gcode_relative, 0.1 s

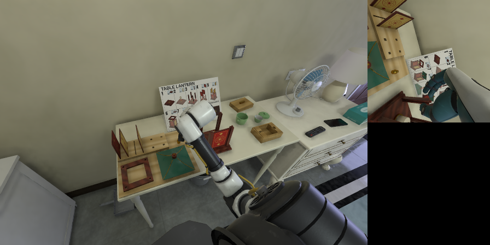R 447 -378 262, 8 -48 -87, 99 16 0, 20, tips 15 29 124, 24 64 125, 7 64 125, -10 40 66, -21 39 60. Base. Head -35 43. Camera 57 -54 753, 60 -41 -69, -57 -82 0

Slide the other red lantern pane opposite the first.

G91 G1 X3.1 Y1.6 Z-0.8 A-0.1 B0.2 C0.0 S20.1
M100 (base) 3.7 3.4 0.0
